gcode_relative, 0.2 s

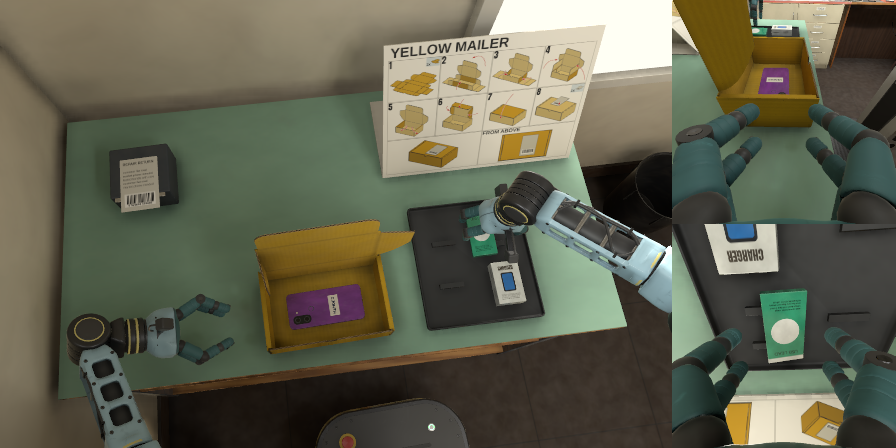R 527 -211 66, 12 -2 -99, 8 100 -1, 75, tips 18 -46 131, 19 45 132, -19 48 131, -19 -45 132. L 406 329 100, 0 -92 -40, -100 0 0, 44, tips 19 30 131, 19 -30 131, -19 -30 131, -19 30 131. Base. Camera 237 163 1104, 31 -7 -95, -17 -99 1

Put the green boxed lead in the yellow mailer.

T1 G91 G1 X0.1 Y0.0 Z-17.7 A0.3 B0.5 C0.0 S68.8
T1 M100 (thumb) 0.0 1.7 0.0
T1 M100 (index) 0.0 1.8 0.0
T1 M100 (middle) 0.0 -1.4 0.0
T1 M100 (ring) 0.0 -2.4 0.0
T2 G91 G1 X0.0 Y0.0 Z0.0 A0.0 B0.0 C0.0 S43.7
